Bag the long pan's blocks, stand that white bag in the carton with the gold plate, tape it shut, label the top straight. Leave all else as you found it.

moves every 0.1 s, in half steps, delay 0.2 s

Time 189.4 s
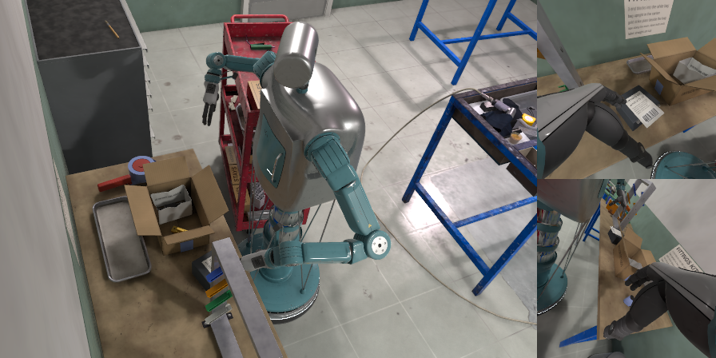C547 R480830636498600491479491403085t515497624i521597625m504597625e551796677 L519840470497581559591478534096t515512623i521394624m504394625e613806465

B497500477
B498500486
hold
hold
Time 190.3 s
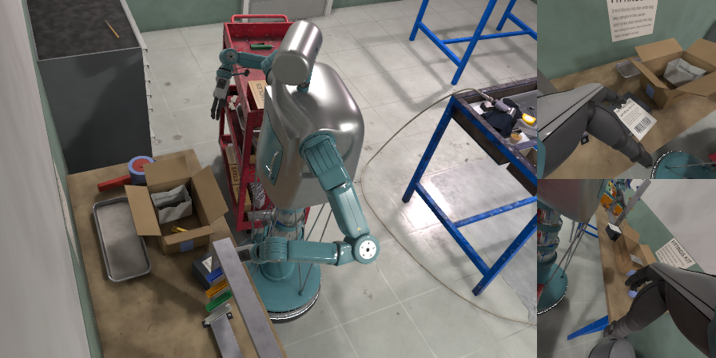C547 R487830642497600492472491404085t515497624i521597625m504597625e561796678 L513840474501581559594478527096t515512623i521394624m504394625e607806463

R471500465499506494500t500512500i500488500m500488500 L484470498490518507500
R466502459498508493500t500511500i500489500m500488500 L477462500484526511500
R464502458498508493500t500511500i500488500m500488500 L469464504481530511500
R463500456498508493500t500510500i500488500m500488500 L461470508481530511500
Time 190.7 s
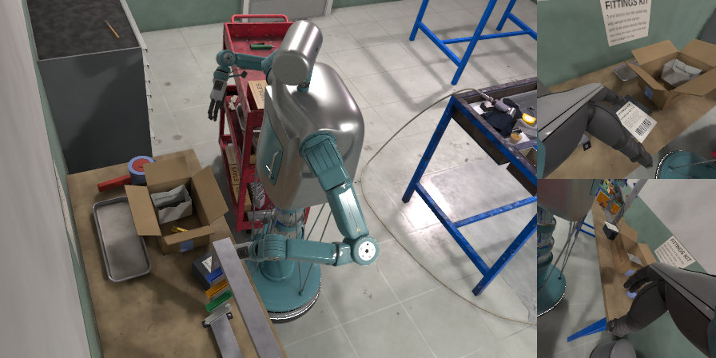C547 R483830638499600491470491405066t515506624i521587625m504587625e556797679 L512837474503583555596482521096t515512623i521394624m504394625e605805459

R463500456498508493500t500510500i500489500m500489500 L456480512482530514500
R463500456496508495500t500508500i500494500m500495500 L453488515482532514500
R463500456498508496500t500503500i500497500m500497500 L449494517481532511500
R463500456499508494500t500503500 L448498518481530511500
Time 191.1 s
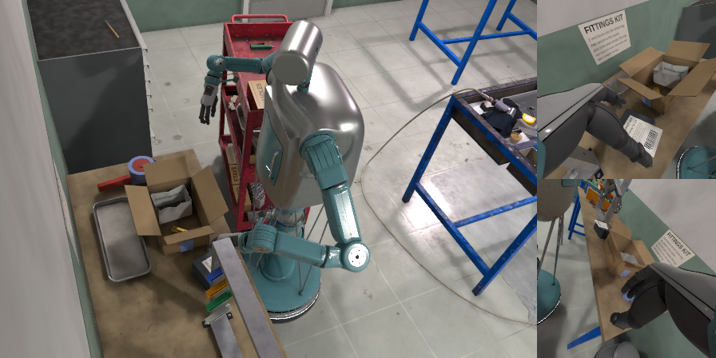C547 R476831628504599490463492407039t515519625i521573626m504573626e545797681 L504831475506591542600493501096t515512623i521394624m504394625e595803451

R463500456498510493500t500503499i500496499m500497499 L448500518482530514500
R463500456496510495500t500502500i500499500m500499500 L447500520482530514500
R466500456496508495500 L447500520482530514500
R463502456496508495500 L448500518482530514500
